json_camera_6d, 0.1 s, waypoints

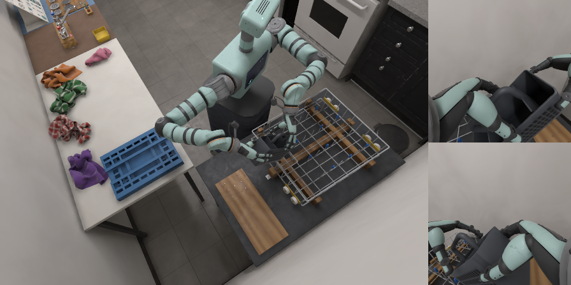R 197 24 966, 76 -18 63, 52 74 -42, 72, tips 11 -4 104, 20 84 106, 4 78 105. L 271 -11 993, -45 66 61, -52 -74 42, 81, tips 12 10 103, 20 -89 104, 5 -89 105. Base. Camera 2101, -10 -44 -89
{"right": {"position": [0.197, 0.024, 0.966], "rotation": [0.392, -0.644, -0.657, 0.520, 0.744, -0.419], "gripper": 0.072, "thumb": [0.011, -0.004, 0.104], "index": [0.020, 0.084, 0.106], "middle": [0.004, 0.078, 0.105]}, "left": {"position": [0.271, -0.011, 0.993], "rotation": [-0.728, 0.128, -0.673, -0.521, -0.741, 0.423], "gripper": 0.081, "thumb": [0.012, 0.010, 0.103], "index": [0.020, -0.089, 0.104], "middle": [0.005, -0.089, 0.105]}, "base": [0.000, 0.000, 0.000]}

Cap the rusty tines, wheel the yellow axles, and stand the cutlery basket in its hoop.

{"right": {"position": [0.197, 0.024, 0.966], "rotation": [0.390, -0.644, -0.658, 0.520, 0.744, -0.419], "gripper": 0.058, "thumb": [0.014, 0.033, 0.103], "index": [0.018, 0.069, 0.109], "middle": [0.006, 0.062, 0.104]}, "left": {"position": [0.280, -0.026, 0.979], "rotation": [-0.736, 0.127, -0.665, -0.514, -0.744, 0.427], "gripper": 0.081, "thumb": [0.011, 0.010, 0.103], "index": [0.020, -0.088, 0.105], "middle": [0.005, -0.089, 0.105]}, "base": [0.000, 0.000, 0.000]}
